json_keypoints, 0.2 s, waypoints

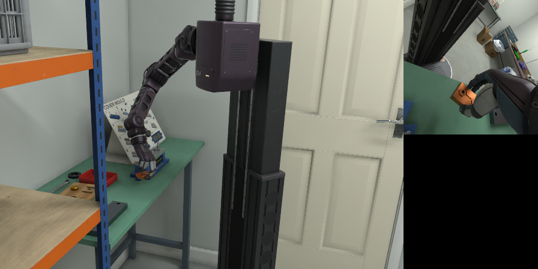R 253 -204 69, 16 -4 -99, -33 94 -9, 33, tips 13 17 104, 20 63 105, 5 62 106, -8 36 47, -18 35 43. Base. Camera 741 1111 663, -47 -83 -30, -88 48 4
{"arm": {"points": [233.9, -199.6, 186.9, 262.0, -229.0, 71.0, 244.7, -179.2, 66.2], "thumb": [12.6, 16.9, 104.5], "index": [19.5, 62.5, 105.1], "middle": [5.1, 62.4, 105.6], "ring": [-8.2, 35.8, 47.1], "little": [-18.4, 34.7, 43.3]}, "base": [0.0, 0.0, 0.000]}

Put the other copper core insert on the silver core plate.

{"arm": {"points": [224.7, -209.7, 196.4, 249.5, -236.0, 80.4, 242.9, -198.5, 76.8], "thumb": [13.7, 34.4, 100.3], "index": [18.8, 53.1, 103.2], "middle": [4.5, 53.2, 102.0], "ring": [-8.3, 35.1, 47.8], "little": [-18.2, 34.7, 43.2]}, "base": [0.1, 0.1, 0.000]}
